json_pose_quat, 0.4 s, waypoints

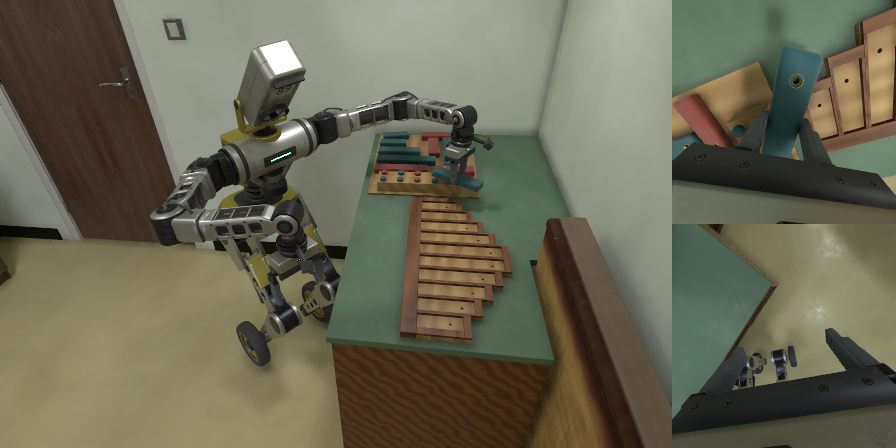R 502 -229 899, 0 0 -100, 0 -100 0, 110. L 429 473 878, 0 0 -100, 11 -99 0, 43. Base. Camera 1179 -609 1652, -64 48 -60, 64 77 -7
{"right": {"position": [0.502, -0.229, 0.899], "rotation": [0.000, 1.000, 0.000, 0.000], "gripper": 0.110}, "left": {"position": [0.429, 0.473, 0.878], "rotation": [0.001, -0.998, -0.057, 0.001], "gripper": 0.043}, "base": [0.000, 0.000, 0.000]}

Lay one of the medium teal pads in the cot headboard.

{"right": {"position": [0.502, -0.229, 0.898]}, "left": {"position": [0.504, 0.348, 0.871], "rotation": [0.001, -0.952, -0.307, 0.000], "gripper": 0.033}}
